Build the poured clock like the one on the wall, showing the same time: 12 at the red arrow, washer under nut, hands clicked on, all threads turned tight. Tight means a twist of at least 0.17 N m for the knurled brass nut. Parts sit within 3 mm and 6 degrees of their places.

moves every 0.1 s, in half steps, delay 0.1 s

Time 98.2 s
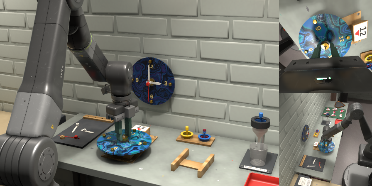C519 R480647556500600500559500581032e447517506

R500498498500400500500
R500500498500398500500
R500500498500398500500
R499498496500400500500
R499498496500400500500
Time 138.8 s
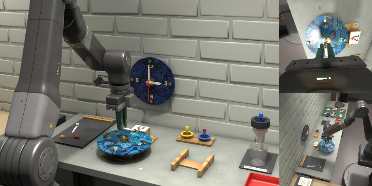C519 R479637554500600501545500589012e445513498

hold
hold
hold
hold
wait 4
R496504511
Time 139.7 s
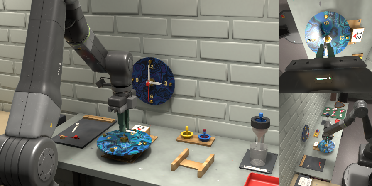C519 R480638553500600500545500589012e446513498

R494508522
R495508515
R497510503
R500512498
R500514498
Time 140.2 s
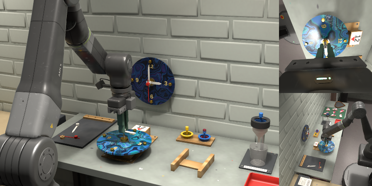C519 R479641556500600500545500589012e446515502

R500516498
R500516498
R500516498
R500514498
R500508498
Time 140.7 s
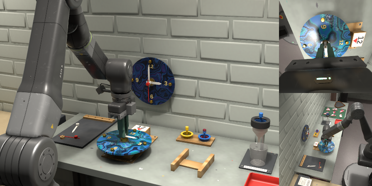C519 R479645556500600500545500589012e447517504

R500502498
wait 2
R500504498
R500506498
R500510498
R500512498
R500512498
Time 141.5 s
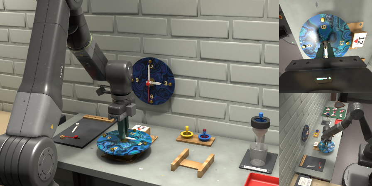C519 R479646556500600500545500589012e447517505

hold
R500506498
R500502498
R500498498
R500494498
hold
